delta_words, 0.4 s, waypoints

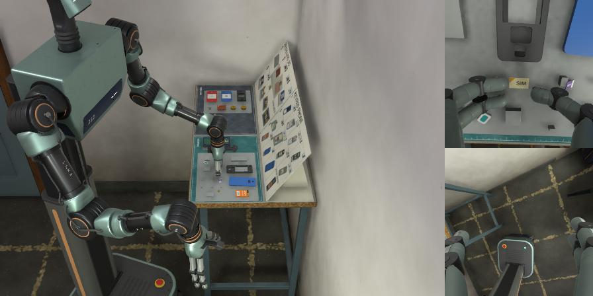R -48 1156 830, 27 96 13, -30 21 -93, 126, tips 0 -75 146, 12 74 147, -12 74 147. L -28 1439 1500, 0 100 0, 0 0 -100, 27, tips 0 22 129, 12 -22 131, -12 -21 131. Base. Camera 2269, 0 66 75, 100 1 0

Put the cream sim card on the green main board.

R right 0 tipaway 0i500500500m500500500 L left 1 down 8 close 1t500499500i500501500m500500500 B500500500
